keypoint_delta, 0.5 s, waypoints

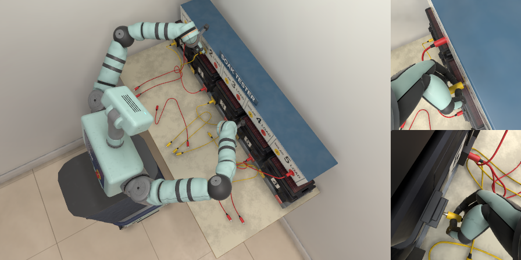R 212 1216 456, 8 79 61, 27 57 -78, 2, tips 14 28 90, 16 46 91, 5 38 52. L 60 1029 831, 62 75 -21, 47 -58 -67, 2, tips 14 -28 89, 16 -46 91, 5 -38 52. Base. Camera 1265, 2 93 38, 100 -2 0

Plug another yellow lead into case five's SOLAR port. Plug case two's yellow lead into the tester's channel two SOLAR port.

R502500500500504497498499504t506524484i505479483m500500500 L509499502497504507500499500t504479487i505520483m500500500 B500500500
